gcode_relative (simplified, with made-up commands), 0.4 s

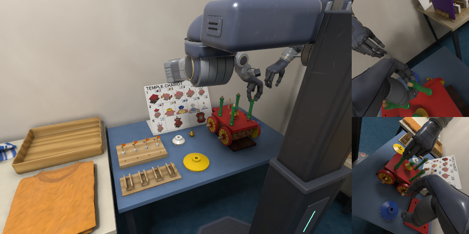R 424 -420 242, 0 0 -100, 0 100 0, 39, tips 15 20 124, 24 74 126, 7 73 125, -10 41 66, -22 39 59. L 357 -223 218, -1 0 -100, -1 100 0, 15, tips 15 -32 124, 24 -62 125, 6 -63 125, -10 -43 56, -22 -42 51. Base. Camera -343 458 625, 82 -30 -49, -35 -94 -2

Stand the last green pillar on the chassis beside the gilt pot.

T1 G91 G1 X0.0 Y0.0 Z0.0 A0.0 B0.0 C0.0 S38.9
T2 G91 G1 X-0.2 Y0.1 Z-3.1 A0.1 B-0.4 C0.0 S0.7
